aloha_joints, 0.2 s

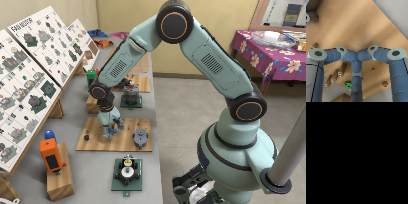R joints 9 36 100 -1 42 -18, 462 -82 30, -11 -2 -99, 98 18 -11, 0, tips 0 -7 132, 8 4 133, -7 3 133. Torso joints 276. Base. Camera 357 527 671, -9 -80 -60, -100 5 8
[0.149, 0.630, 1.748, -0.023, 0.733, -0.310, 0.00, 0.000, -0.007, 0.132, 0.008, 0.004, 0.133, -0.007, 0.003, 0.133, 0.276, 0.000, 0.000, 0.000]

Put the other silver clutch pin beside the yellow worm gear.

[0.142, 0.661, 1.682, -0.059, 0.797, -0.391, 0.00, 0.000, -0.006, 0.131, 0.003, 0.002, 0.130, -0.003, 0.002, 0.129, 0.276, 0.000, 0.000, 0.000]
